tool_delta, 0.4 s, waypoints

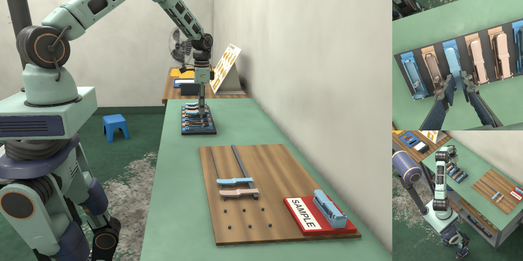R 23 369 1167, 0 100 -1, -5 1 100, 17. Base. Camera 435, 0 38 93, 100 0 0

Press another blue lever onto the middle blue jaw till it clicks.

R499499512500500500483 B501499500
